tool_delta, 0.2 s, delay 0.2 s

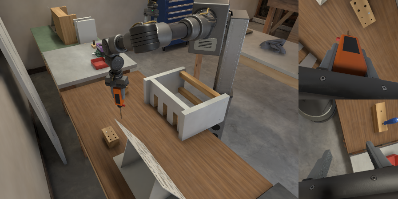R 4 510 1674, -8 93 -36, -83 -27 -49, 72. L -169 657 935, 1 100 2, -96 0 26, 42. Base. Camera 937, -1 59 81, 100 1 0

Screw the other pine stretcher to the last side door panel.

R501499500 L545541514500500500490 B500500500
